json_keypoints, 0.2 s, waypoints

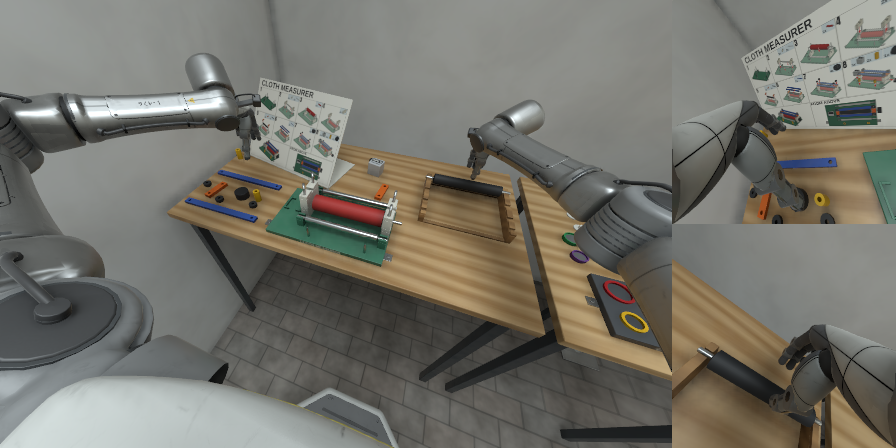R 906 -165 97, 0 0 -100, 100 0 0, 49, tips 13 18 134, 25 84 135, 7 84 135, -11 85 131. L 659 501 184, 0 -1 -100, -91 -42 0, 101, tips 9 8 133, 25 -107 136, 7 -111 135, -11 -44 71. Base. Camera 131 30 541, 63 24 -73, 35 -94 0
{"right": {"points": [906.5, -164.4, 217.2, 871.5, -164.8, 97.3, 940.9, -164.9, 97.2], "thumb": [13.3, 18.3, 134.3], "index": [24.6, 83.7, 135.4], "middle": [6.8, 84.0, 135.3], "ring": [-10.8, 84.6, 131.3]}, "left": {"points": [659.0, 502.0, 303.6, 604.5, 475.7, 183.5, 714.4, 527.0, 183.6], "thumb": [9.0, 8.4, 133.2], "index": [25.2, -107.2, 136.4], "middle": [7.3, -110.9, 135.3], "ring": [-10.6, -43.6, 70.9]}, "base": [0.0, 0.0, 0.000]}

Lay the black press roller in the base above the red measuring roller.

{"right": {"points": [906.0, -163.6, 211.7, 870.9, -164.0, 91.8, 940.5, -164.1, 91.6], "thumb": [13.0, 18.0, 134.3], "index": [24.4, 83.2, 135.1], "middle": [6.8, 84.4, 135.1], "ring": [-10.9, 84.4, 131.3]}, "left": {"points": [659.1, 502.0, 303.6, 604.4, 475.6, 183.6, 714.6, 527.1, 183.7], "thumb": [8.4, 9.3, 133.7], "index": [25.6, -111.2, 134.7], "middle": [7.3, -110.8, 135.4], "ring": [-10.6, -43.8, 70.6]}, "base": [-0.1, 0.0, 0.000]}
